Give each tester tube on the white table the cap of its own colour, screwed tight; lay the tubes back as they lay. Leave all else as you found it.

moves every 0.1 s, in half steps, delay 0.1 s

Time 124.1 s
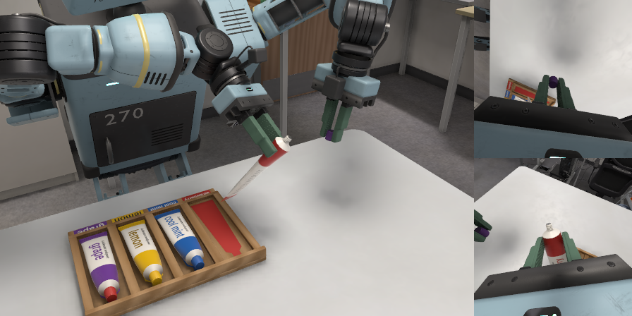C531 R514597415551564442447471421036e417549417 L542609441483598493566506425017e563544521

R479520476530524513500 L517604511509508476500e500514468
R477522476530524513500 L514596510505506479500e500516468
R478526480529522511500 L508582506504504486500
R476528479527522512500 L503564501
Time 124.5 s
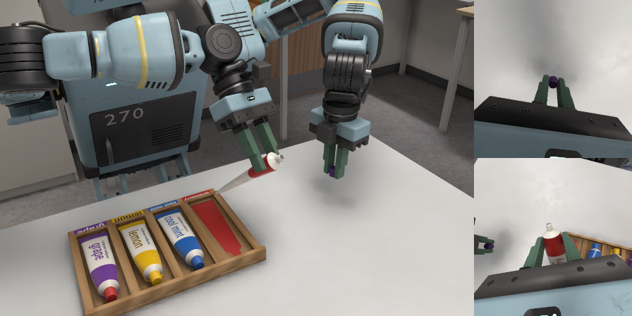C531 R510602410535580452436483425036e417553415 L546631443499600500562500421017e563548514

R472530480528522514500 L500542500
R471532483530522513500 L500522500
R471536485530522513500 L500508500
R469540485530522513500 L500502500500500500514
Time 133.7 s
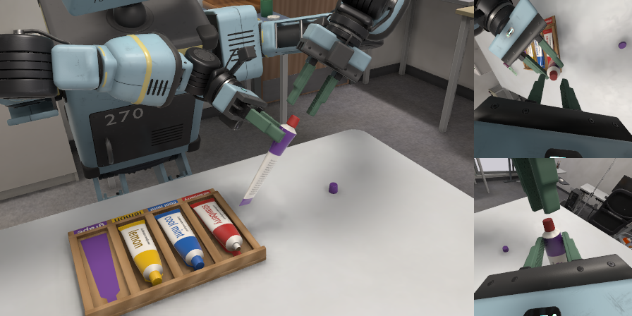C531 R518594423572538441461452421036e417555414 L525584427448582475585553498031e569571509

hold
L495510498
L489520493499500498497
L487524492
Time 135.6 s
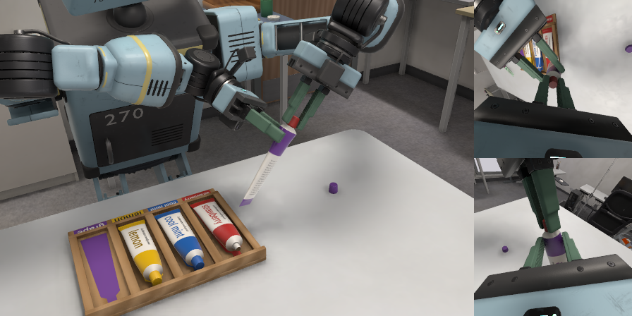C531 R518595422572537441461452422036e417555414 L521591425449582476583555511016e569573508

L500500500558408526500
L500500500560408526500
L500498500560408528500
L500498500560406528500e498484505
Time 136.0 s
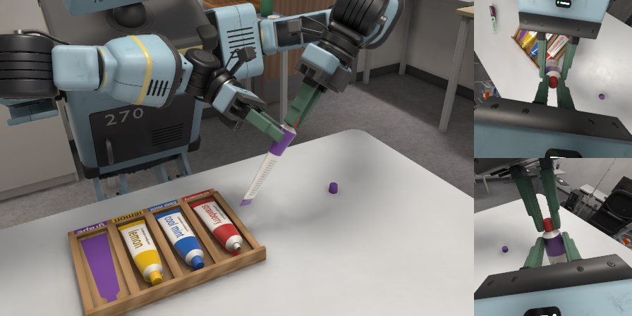C531 R518595422572537441461452422036e417555414 L521590425448582476540548578016e569568510

L500500500558406526500
L500500500559408528500
L500498500559408528500
L500498500560408528500
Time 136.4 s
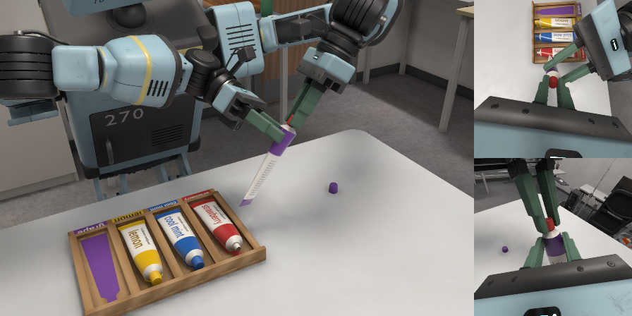C531 R518595422572537441461452422036e417555414 L522590425448582475470510595016e568564511

L500498500560408528500e495480504
L499500498560408528500
L500500500559408528500
L500500500559408528500
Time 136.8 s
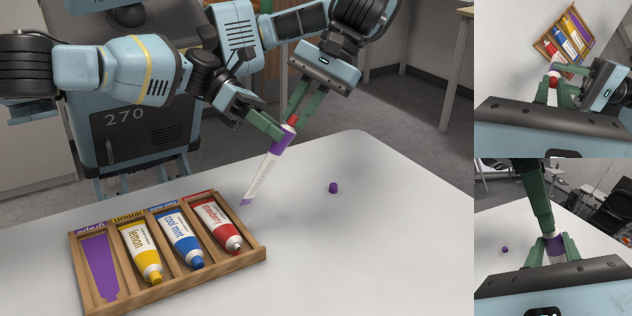C531 R518594422571538441460452422036e417555414 L522590425449582475420465549016e567559512

L500498500559408528500e492478503
L499498498560408528500
L499498498560406528500
L499498498559406528500
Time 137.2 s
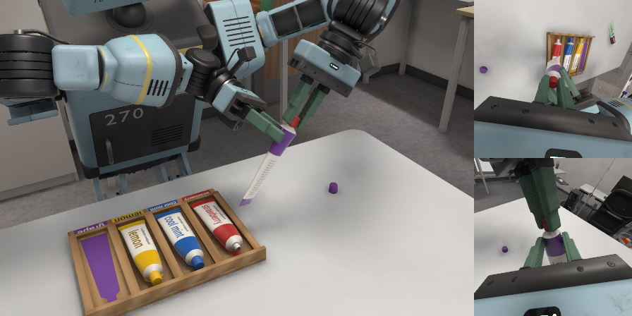C531 R518594422571538441460452422036e417555414 L522590425449582476423443471016e565554513

L498498501559408528500e491480505
L498498501559408528500
L499500498559406528500
L499498498559406528500
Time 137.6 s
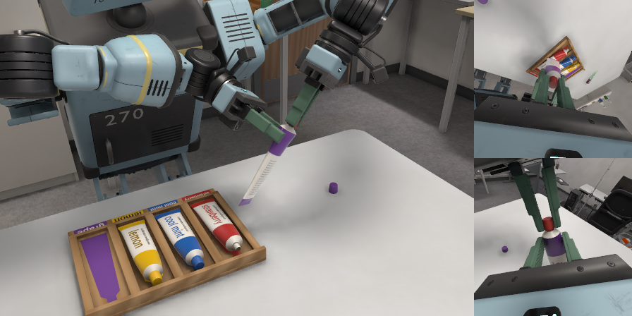C531 R518595422571537441460452422036e417555414 L522590425449583476476460412016e563548514

L497498499557408529500
L497498499557408529500
L497500499556412527500
L499500498541436520500e494488500
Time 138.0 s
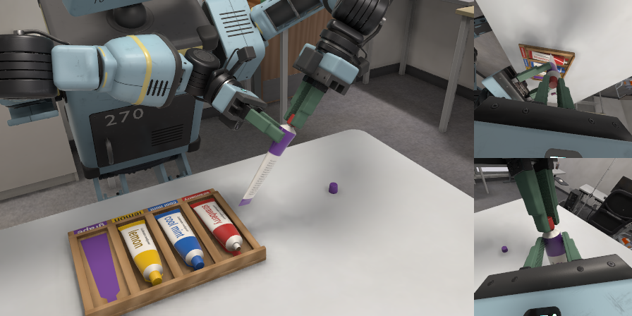C531 R518594422571537441461451422036e417555414 L522590425449582476545502411016e559541515

L497500499518468510510e509512501
L500500500485520495508e529548498
L501502502460564482500e534562494
L503500501447582476500
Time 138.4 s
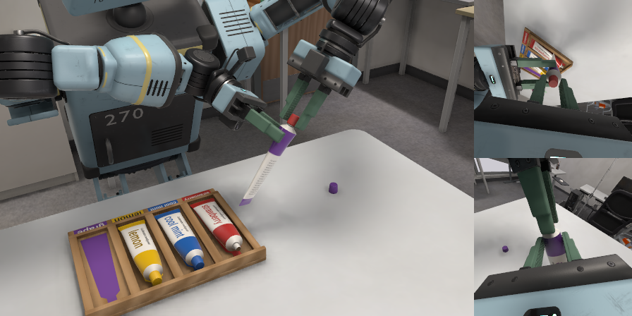C531 R518595423572537441461452422036e417555414 L521590425449582476563517424026e561544515

L500500500444586473500
L498498501444588473500
L500500500445588475500
R500500500 L502500499445586475500
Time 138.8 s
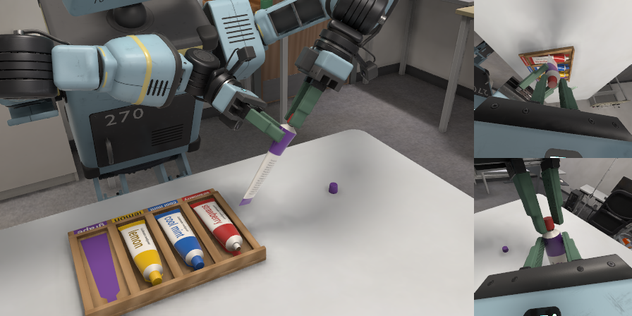C531 R518594422572537441461452422036e417555414 L521590425449582475505474403024e565551514

L502500499445586475500e511528494
L498500501445586475500
L500502500446586472500
L501500502446588472500
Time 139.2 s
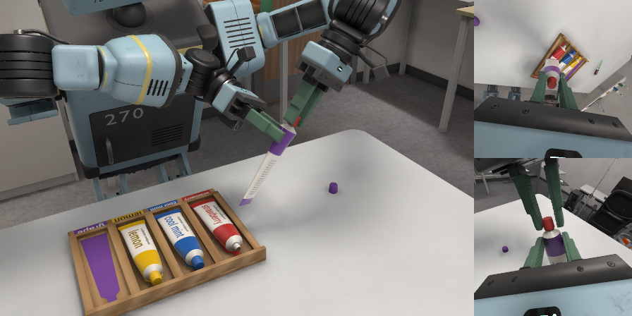C531 R518594422572537441461452422036e417555414 L522590425448582475444446438024e567557513

L500500500447584476500
L500500500462560482500e505520496
L500500500482528491485
L500500500513480506500
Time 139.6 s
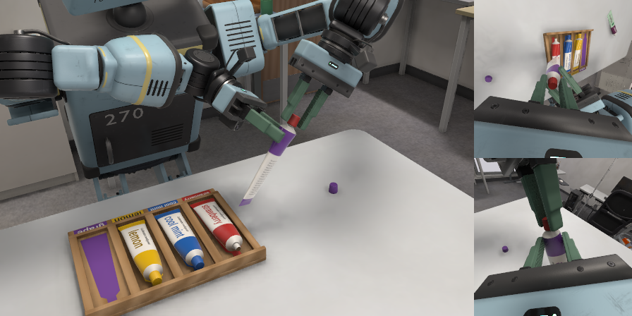C531 R518595422572537441461452422036e417555414 L522590425449582475415447499024e568561512

L498498501541438520500
L498498501553416524500
L498500501555412525500
L498500501556412527500e496484506
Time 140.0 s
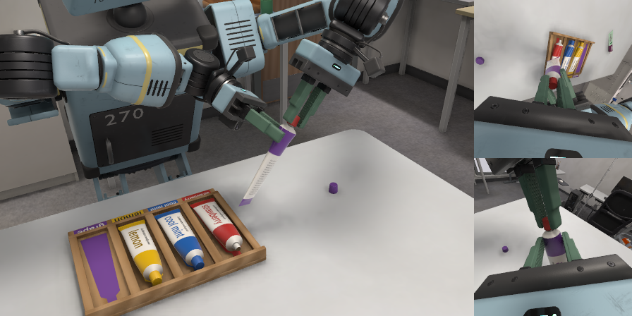C531 R518594422572537441461452422036e417555414 L522590425449582475428443460017e567558512

L498500501554414528500
L497500499554414528500
L497498499556414527500
L497498499556414527500
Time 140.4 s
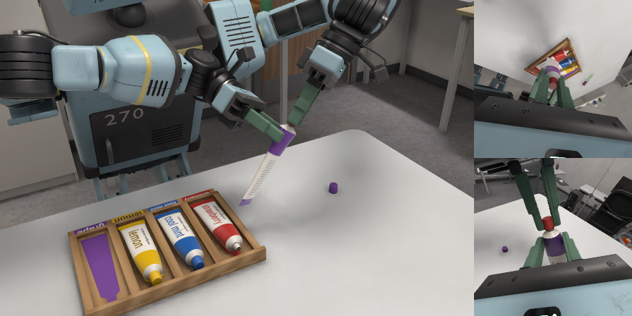C531 R518595422572537441460452422036e417555414 L522590425449582475483462409017e566554514

L497498499555414525500
L497498499555412525500
L497498499551416525500e491478503
L497498499536440519500
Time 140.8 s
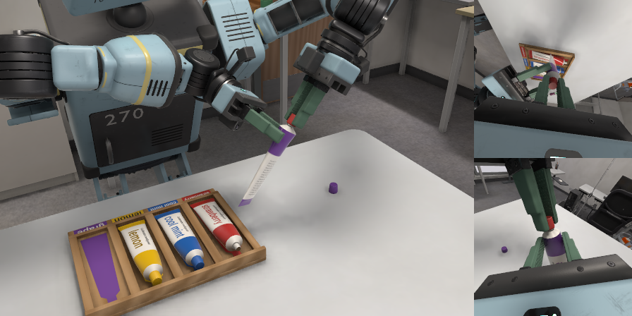C531 R518594422571537440460452422036e417555414 L522590425449582476547503412017e563547514

L497500499521466512500
L497500499510484505500
hold
hold
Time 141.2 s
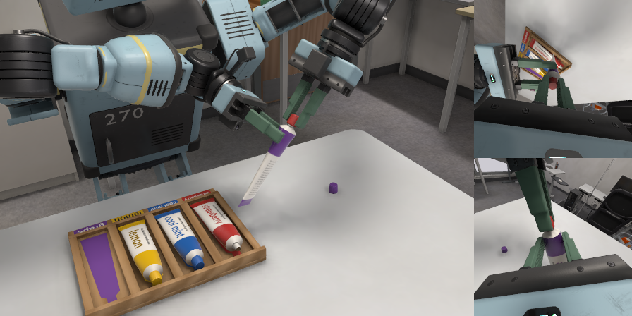C531 R518594422571537440460452422036e417555414 L522590425449583476571524433017e562545515

hold
L500500500500500500500
hold
hold
hold
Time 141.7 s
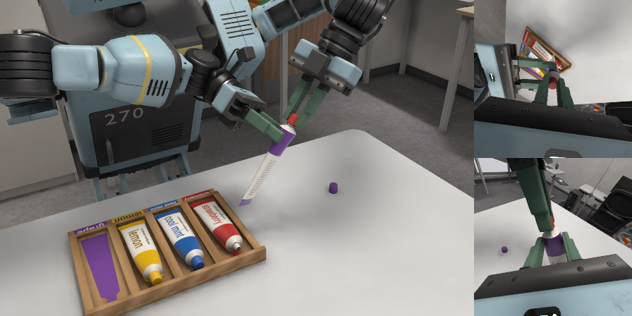C531 R518594422571537441460452422036e417555414 L522590425449583476571524434017e562545515

L500500500500500500500
hold
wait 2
L497498499475540490510
L497498497450576479508
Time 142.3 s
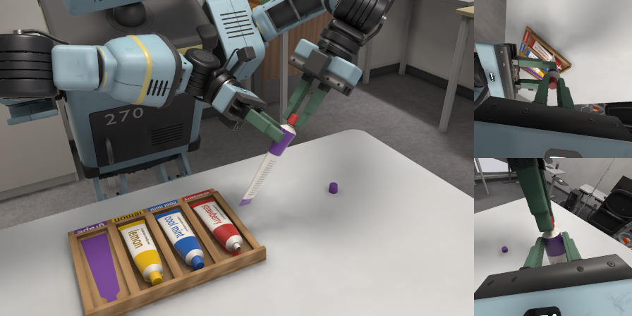C531 R518594422571537441460452422036e417555414 L522590425449583476572524435017e562545515

L499500496442590474500
L502502499444590473500
L500500500444590473500
L500500500445588475500
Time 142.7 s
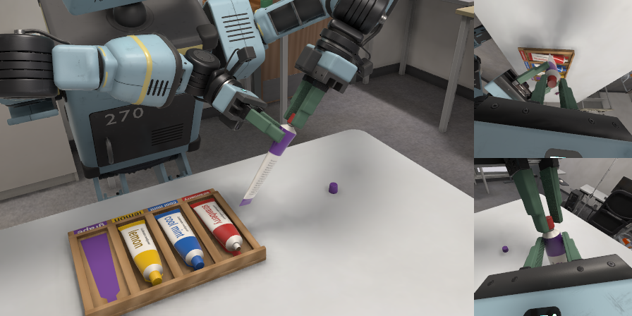C531 R518595422572537441461452422036e417555414 L522590425449582475521484404025e564550514

L500500500445588475500
L501500502444588473500e511530494
L500500500442590474500
L500500500442590474500
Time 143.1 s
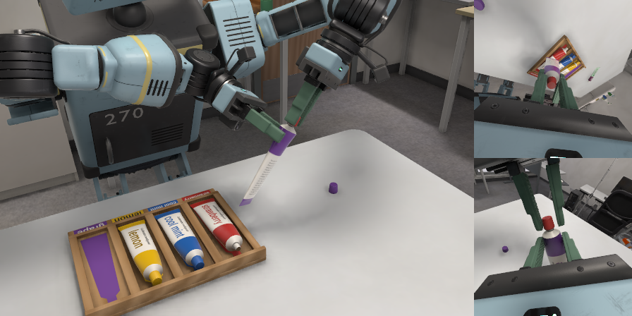C531 R518595422572537441461452422036e417555414 L522590425449582475455450426025e566556513

L500500500444588473500
L501500502444588473500
L500500500444590473500
L500500500444588473500e505526490
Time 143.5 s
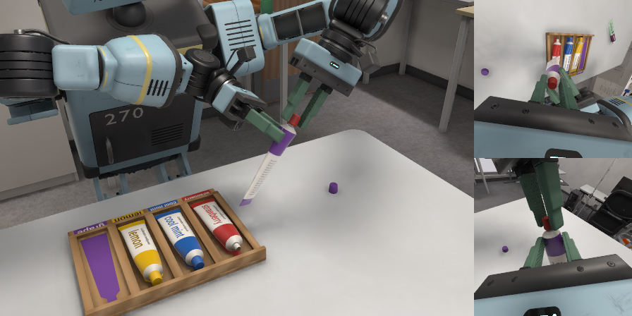C531 R518595422572537441461452422036e417555414 L522590425449582475416446494025e568560512

L498500501444588473500
L500502500444588473500
L500500500444590473500
L500498500444590473500
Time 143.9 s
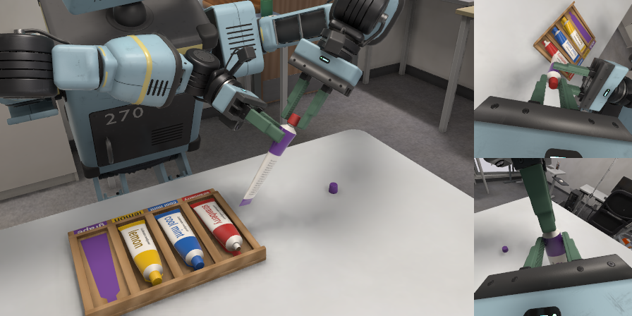C531 R518595422572537441461452422036e417555414 L522590425449582475428475565025e568565510

L500500500444590473500
L500500500443588476500e502522495
L500500500443588476500
L501500502444588473500
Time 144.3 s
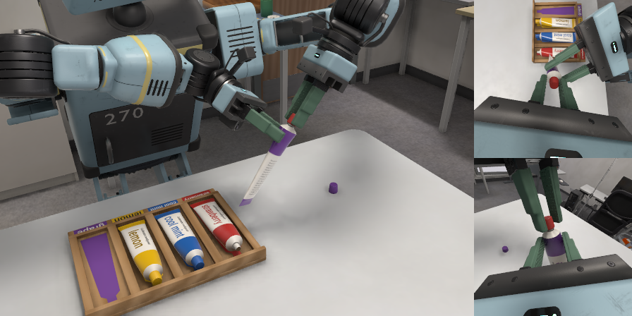C531 R518595422572537441461452422036e417555414 L522590425448582476484519597025e569568509

L498498501443588471500e501518491
L498502501446584474500
L500502500460562482500
L502502499482530491485e499492504
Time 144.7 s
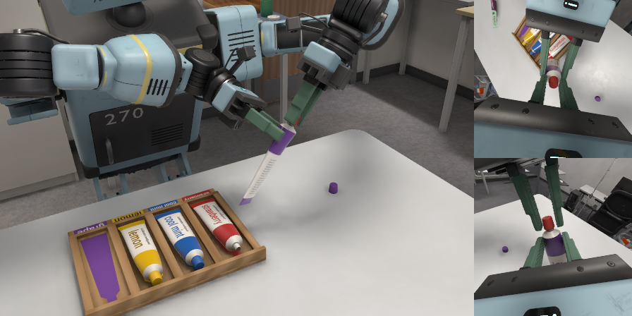C531 R518594422572537441461452422036e417555414 L522590425449582475548551571025e569572508

L500498500513478506500
L500498500541434520500
L498500501556414527500
L500498500559408528500
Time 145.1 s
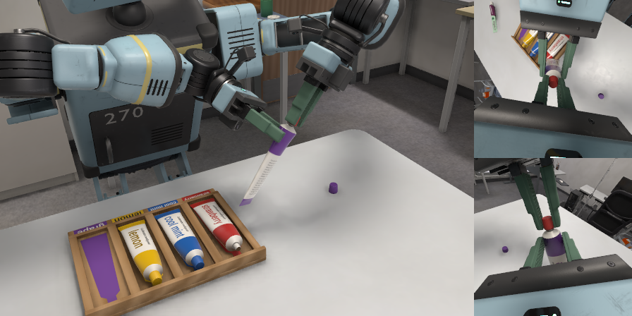C531 R518594422572537441461452422036e417555414 L522590425449582475540548578017e569570509

L500498500558408526500
L500498500558410526500e498484505
L500498500558410526500
L499498498557410529500
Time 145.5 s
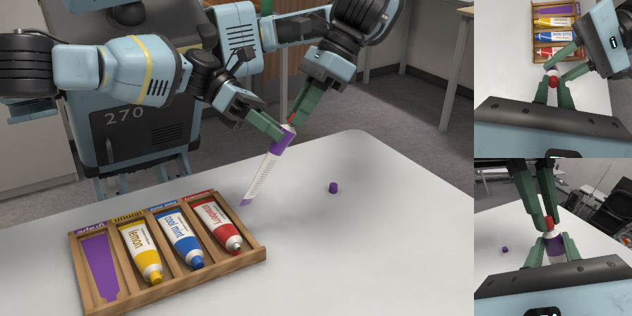C531 R518594422572537441460452422036e417555414 L522590425449582476472511595017e569565510

L499496498556408527500
L499498498558408526500e495480504
L499498498558410526500
L499498498557410529500
